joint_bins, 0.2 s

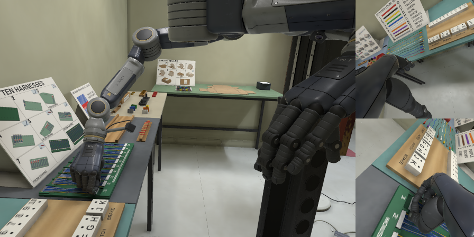R joints 13 72 -130 45 -22 28 101, 565 -40 4, 0 0 -100, 35 94 0, 0, tips 17 39 106, 19 51 107, 6 44 68, -10 42 61, -21 40 55. L joints -5 85 90 131 -54 -113 -118, 302 381 274, 0 0 -100, -100 0 0, 96, tips 15 12 123, 21 -106 124, 4 -106 125, -13 -107 122, -28 -104 102. Torso joints 655. Base. Camera 559 603 411, -33 -90 -28, -94 33 4

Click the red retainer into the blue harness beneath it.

129 129 127 130 128 126 129 0 128 128 128 128 128 128 128 128 128 128 128 128 128 128 128 128 128 128 128 128 128 128 255 128 128 128 128 128 128 128 128 128 128 128 128 128 128 128 128 128 128 128
